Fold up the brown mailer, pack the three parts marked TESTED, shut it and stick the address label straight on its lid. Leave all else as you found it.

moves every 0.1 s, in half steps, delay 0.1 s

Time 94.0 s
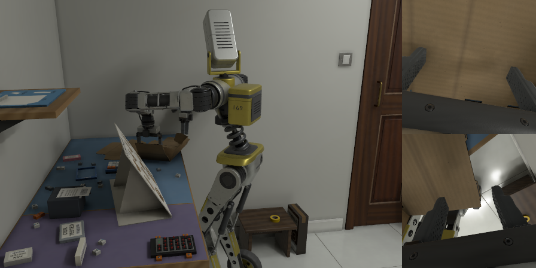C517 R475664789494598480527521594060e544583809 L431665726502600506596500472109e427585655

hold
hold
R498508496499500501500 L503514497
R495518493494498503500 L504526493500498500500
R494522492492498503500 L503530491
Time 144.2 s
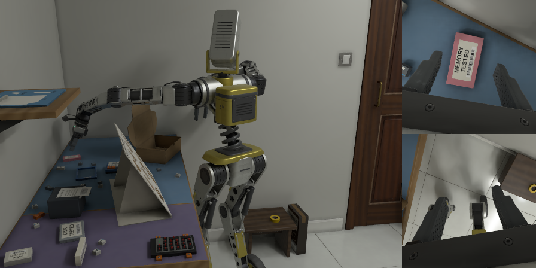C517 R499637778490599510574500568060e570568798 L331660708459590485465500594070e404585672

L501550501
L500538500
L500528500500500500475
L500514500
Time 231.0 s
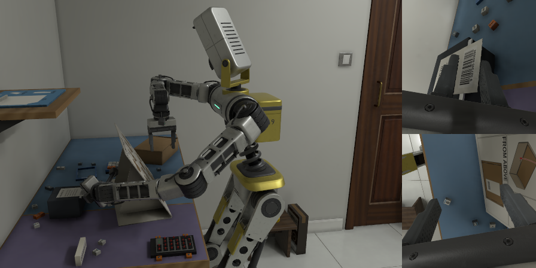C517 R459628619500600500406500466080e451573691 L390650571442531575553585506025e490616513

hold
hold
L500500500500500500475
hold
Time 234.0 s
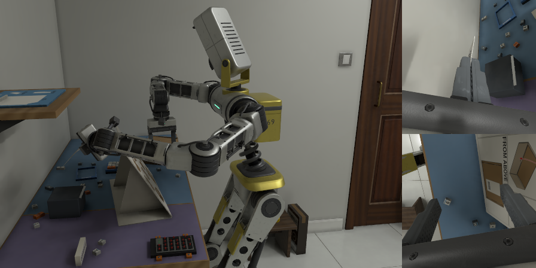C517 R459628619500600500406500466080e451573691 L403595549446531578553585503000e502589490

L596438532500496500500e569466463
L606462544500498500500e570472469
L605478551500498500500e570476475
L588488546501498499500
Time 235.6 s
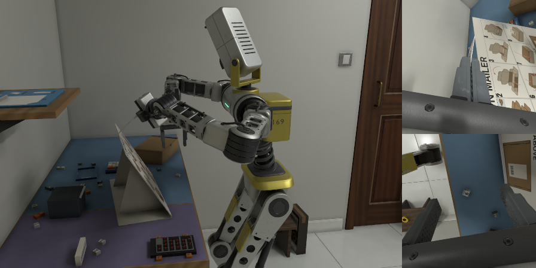C517 R474628631500600500403500477080e474573703 L446579576450531581553585500000e526578484

B441504436
L500500500 B446503440
B454503448
B464502460
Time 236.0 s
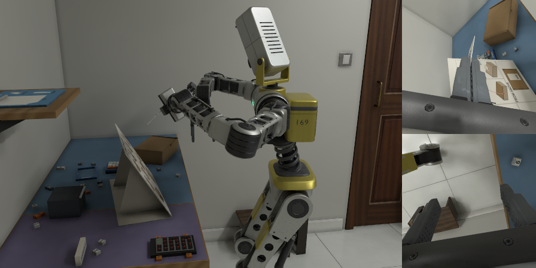C517 R509628648500600500400500498080e528573719 L470578601469531590552585489000e528578494

B477501475
L497500497 B491500489
R496502499 B501500494
L496502499 B504500488
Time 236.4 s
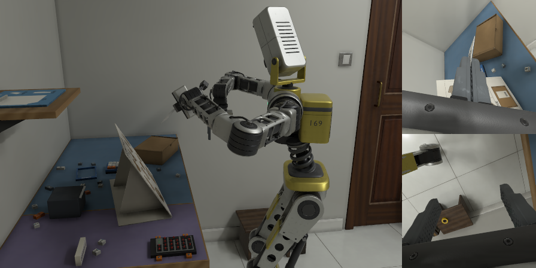C517 R520628651500600500400500505080e540573720 L479578607475531592551585485000e529578496

B504500477
B504500466
B505499458
B506499450
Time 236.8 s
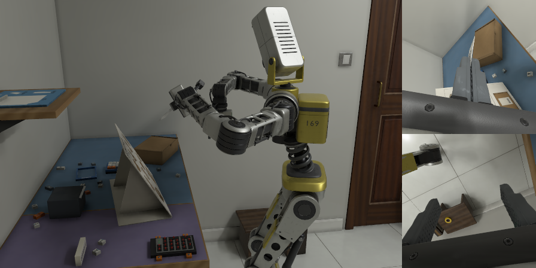C517 R521628657500600500401500513080e548573726 L476578616482531593549585481000e515578503

L500500503 B507500442
R501500501 B508500436
B509499431
B510499427
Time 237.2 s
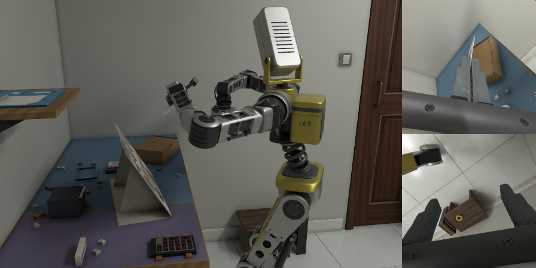C517 R528628670500600500405500531080e568573733 L476579639500531595545585472000e492578522

B511499424
L500500500 B511499422
B510499421
L501500501 B510500422
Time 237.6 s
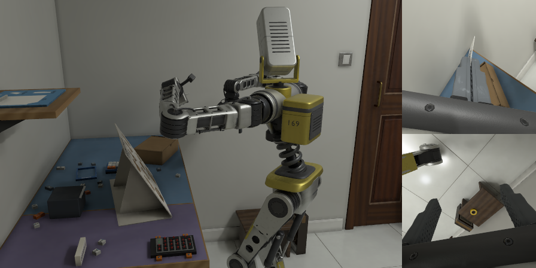C517 R540628686500600500415500552080e594573737 L482579667522531592537585462000e470578550

B510500424
B510499427
B510499431
B509500437
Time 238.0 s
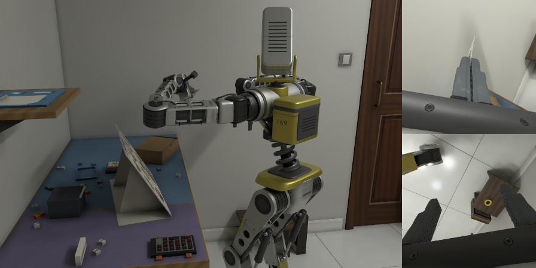C517 R554628697500600500429500571080e618573735 L494579692543531585528585455000e455578581

B507500444
B506499451
L500500497 B506499458
L499500499 B505500467
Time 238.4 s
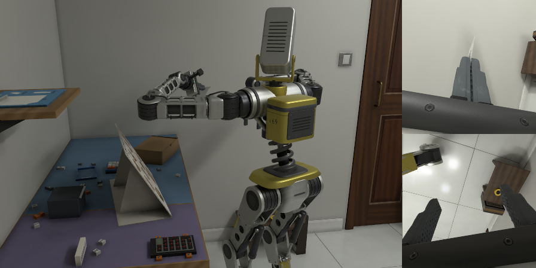C517 R567628703500600500442500582080e635573730 L506579709557531576520585451000e449578603

B503500477
B501500487
R499500499 L499500499 B501500497
R497500500 L499500499 B502500507
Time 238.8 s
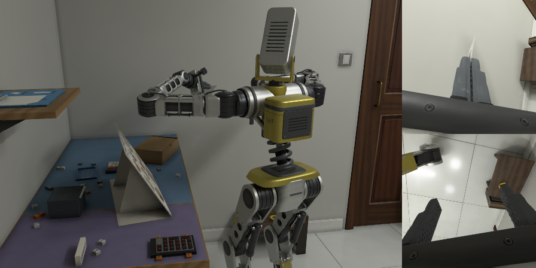C517 R571628705500600500447500585080e639573728 L511579714561531573516585450000e448578610

B505500518
B509501529
B512501539
L497500500 B515500548
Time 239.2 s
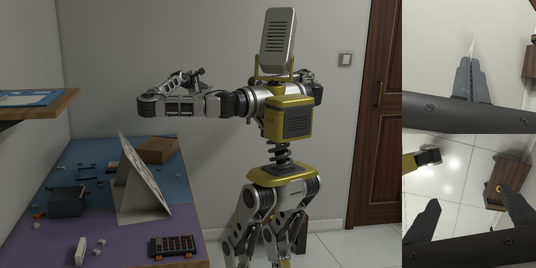C517 R566628706500600500443500582080e632573733 L505578712557531576519585451000e448578605

L499500499 B517500556
B519501563
R497500500 B521502569
B522502573
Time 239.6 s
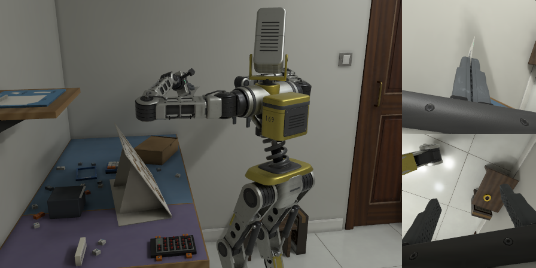C517 R545628709500600500428500569080e601573750 L484578703541531586528585455000e450578584

L499500499 B522502576
B523501577
B523501577
R500500500 B522502575
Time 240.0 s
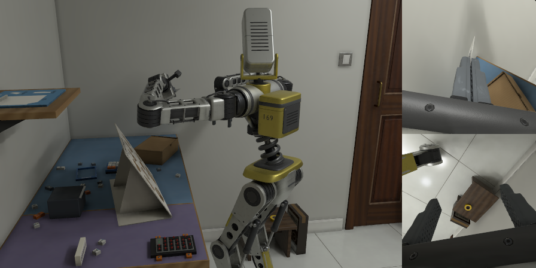C517 R520628708500600500414500551080e564573761 L462578687520531593538585463000e457578564

B521502571
B520501565
B518501558
B515501551
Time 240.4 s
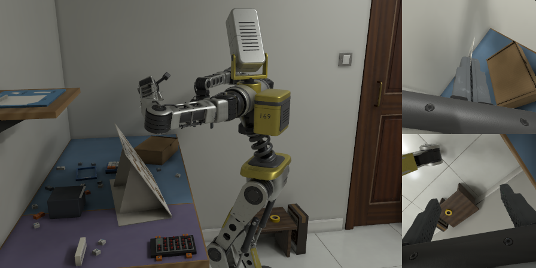C517 R498628701501600500405500531080e532573763 L446578669500531595545585472000e467578548

L500500500 B512501542
L501500501 B509500532
R501500501 B506500522
B503500511
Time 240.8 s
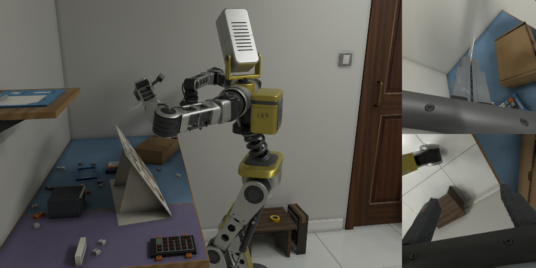C517 R486628695500600500402500519080e515573761 L439579657489531594548585478000e473578540

R501500501 L501500501
hold
hold
hold
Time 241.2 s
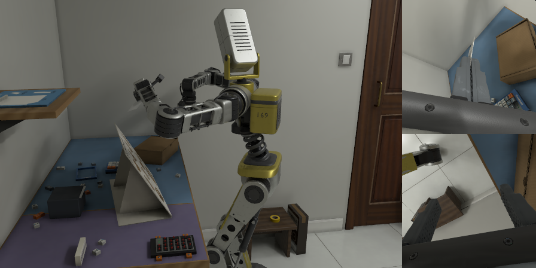C517 R486628695500600500402500518080e515573761 L439579657488531594548585478000e473578540

R494500503500500500504 L500504503
R475500521500502500500 L504518523500498500500
R451500541500504500505 L507536545
R430498558500504500500 L511552562500496500500
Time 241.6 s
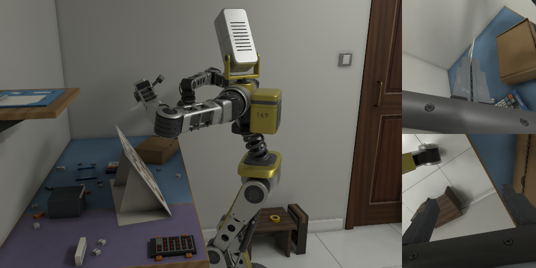C517 R482628698500600500402500519089e516574762 L439581660487531594548585479000e470578543

R419498567500504500506 L511560570500494500500
R413498570500504500500 L513562575500494500500
R412498571501506501506e490500493 L514562576
R413498570e485494489 L514562576500496500500
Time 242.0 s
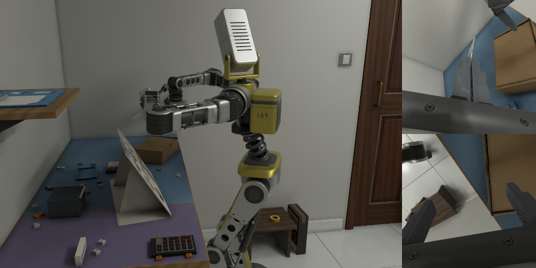C517 R464628713501600500403501523101e516574762 L442595676484531594549585480000e461581555

R413498570500504503505e475498483 L513562575500494500500
R413498570499506501500e469498477 L511560573500494500500
R415498568500506500504 L511562573500494500500
R427498558501504501500 L511562573501494501500
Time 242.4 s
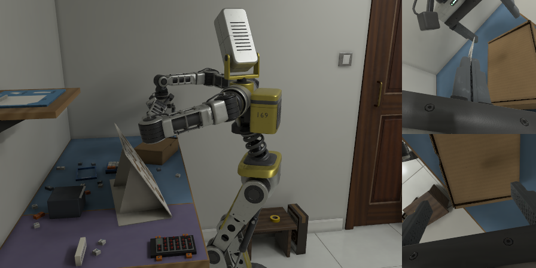C517 R445628728501600499404501527110e509574757 L445609693481531593550585482000e455598572

R444498543 L511562573501494501500
R470498524 L513562575500494500500
R490500505501502501500 L513560572500494500500
R499500499 L511550562499496501500
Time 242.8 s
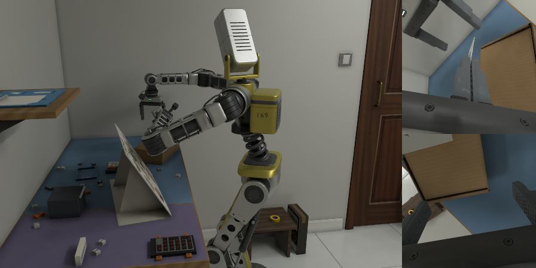C517 R435627736501600500404501528110e505574753 L447621707478531592551585484000e456610585

L509540546499496501500
L505522524
L502506507
hold
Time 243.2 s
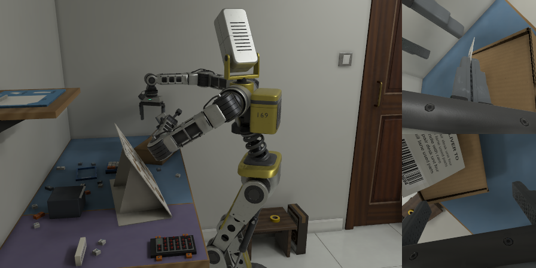C517 R435627736500600500404500529110e505574753 L449629718475531592551585485000e460618596

hold
L487514505
L476528508
L480530506
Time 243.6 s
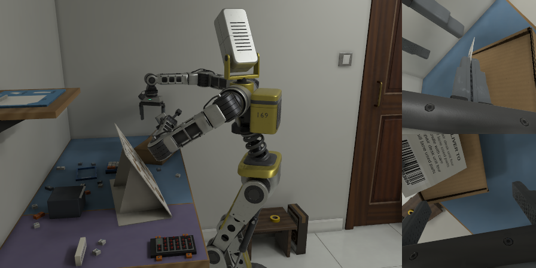C517 R435627736500600500404500529110e505574753 L447632719475531592551585485000e460618596

L493524502
L507524498498500496500
R500502497500500500485 L518530495498500493500
R502512483 L522536494498500490500
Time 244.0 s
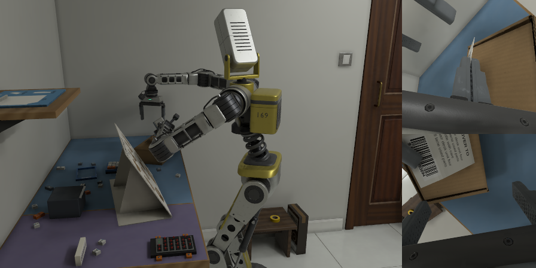C517 R435627736500600500404500529110e505575753 L447638719476532591552584484000e462621596

R503524465500500500465 L520540494497500489500
R504532452 L513544495497500489500
R505536447500500500486 L508542497498500490500
R505534453 L506526500497500494500
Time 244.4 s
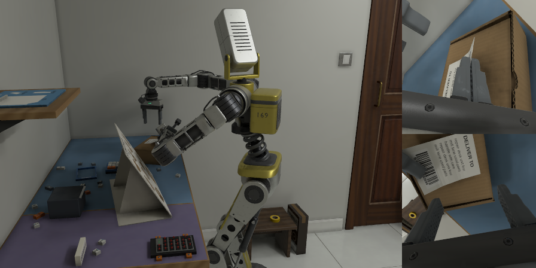C517 R436632729500600500404500529074e504577752 L450645718478535591558580483000e464624596

R504530463499498501487
R503540479 L500500500500500500500
R504556493500500500489e497518497
R504560498
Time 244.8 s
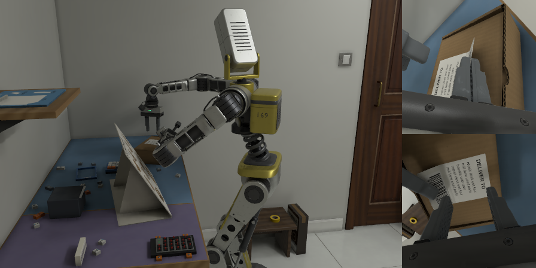C517 R437642721500600500404500528036e503582750 L451649718479537591560578482000e465625596

R503552500
R503542500
R500532500 L500500500500500500510
R500516500 L500498500500500500509
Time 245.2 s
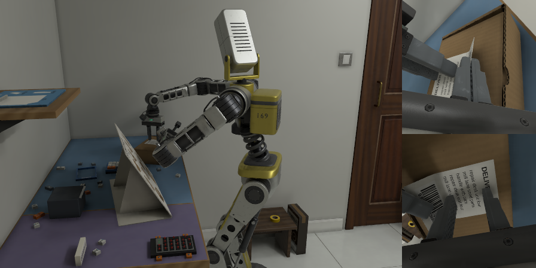C517 R437652721500600500404500528036e503585750 L451649718479537591560578482000e465625596

hold
R500506500
L501498499
L513488495
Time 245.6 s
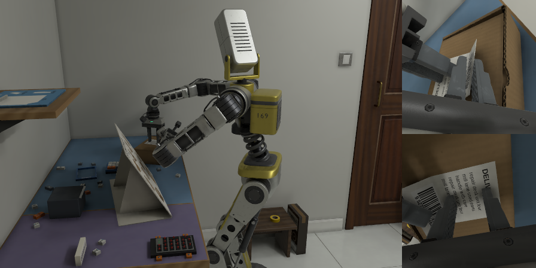C517 R437653721499600500404499528035e503586750 L451648718479537591560578482009e464625596

L522478491
L526474481
R501502501 L521472465500500500506
R506482500 L515468443
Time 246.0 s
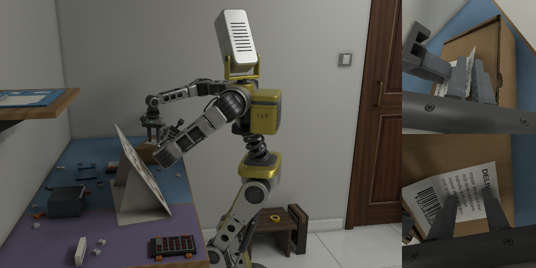C517 R437653721499600500404499528035e503586750 L455644715479537591560578482009e465625593

R511460497499500499507 L510462422500500500516
R531462490 L504458411
R548482487500500500503 L495456411500500500518
R538510489 L487456411
